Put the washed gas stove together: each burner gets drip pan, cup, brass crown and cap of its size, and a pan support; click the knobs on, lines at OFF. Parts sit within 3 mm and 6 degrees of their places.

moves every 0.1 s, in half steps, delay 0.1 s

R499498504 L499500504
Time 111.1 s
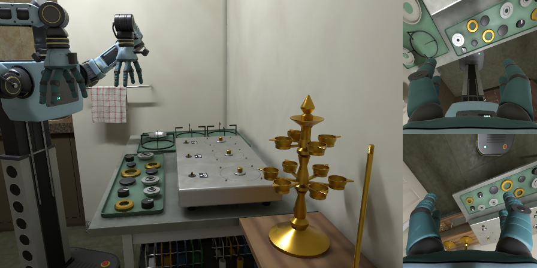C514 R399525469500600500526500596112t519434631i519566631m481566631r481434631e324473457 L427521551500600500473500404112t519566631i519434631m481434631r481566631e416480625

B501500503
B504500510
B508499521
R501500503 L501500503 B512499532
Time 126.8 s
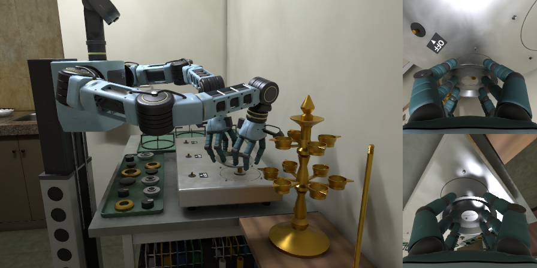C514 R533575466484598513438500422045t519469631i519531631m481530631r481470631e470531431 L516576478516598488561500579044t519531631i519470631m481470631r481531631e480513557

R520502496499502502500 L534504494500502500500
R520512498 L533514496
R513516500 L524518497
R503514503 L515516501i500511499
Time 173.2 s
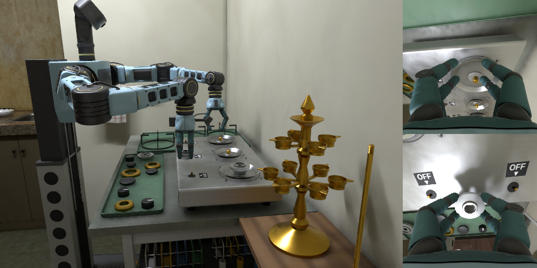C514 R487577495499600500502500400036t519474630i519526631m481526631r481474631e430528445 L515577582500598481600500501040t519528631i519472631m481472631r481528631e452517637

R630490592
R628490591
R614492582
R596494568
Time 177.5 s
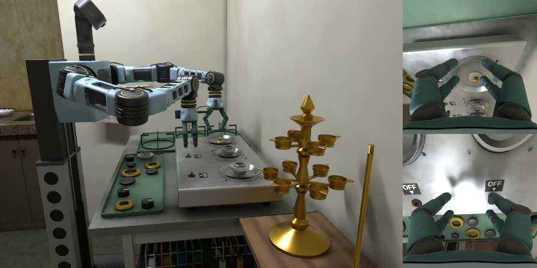C514 R484578531502600500508500400063t519460631i519540631m481540631r481460631e448533464 L515577582500598480600500501040t519528631i519472631m481472631r481528631e452517638

R331538547
R338548545499494502500
R360558540
R389564530
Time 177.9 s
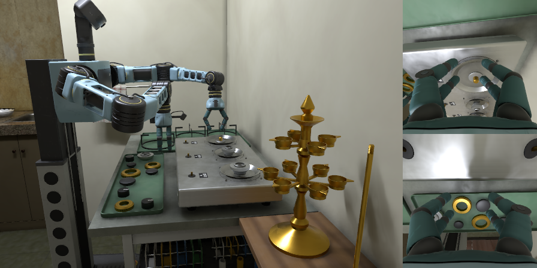C514 R459584537501600499511499401063t519460631i519540631m481540631r481460631e445537463 L515577582500598480600500501040t519528631i519472631m481472631r481528631e452517637

R425562522
R456554513
R477540507501500503500
R489528503
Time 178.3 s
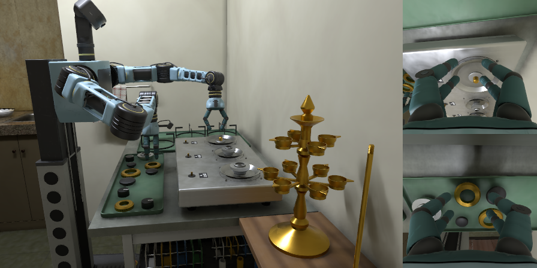C514 R447594541501600499512499401063t519460631i519540631m481540631r481460631e444543465 L515577582500598480600500501040t519528631i519472631m481472631r481528631e452518637

hold
hold
hold
hold
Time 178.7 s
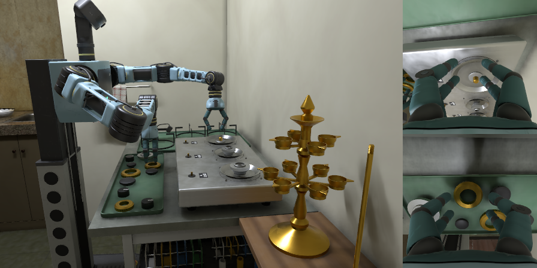C514 R447596541500600500512500401063t519460631i519540631m481540631r481460631e444545465 L515577582500598480600500501040t519528631i519472631m481472631r481528631e452517637

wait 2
R501516503
R503534505501500498500
R502544507
R501544504
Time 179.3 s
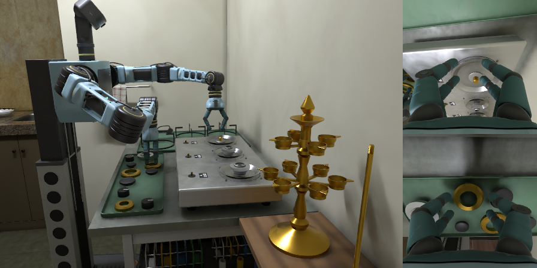C514 R447599541500600500512500401063t519460631i519540631m481540631r481460631e443546465 L515577582500598480600500501040t519528631i519472631m481472631r481528631e452517637

R499534502
R497526501
hold
hold
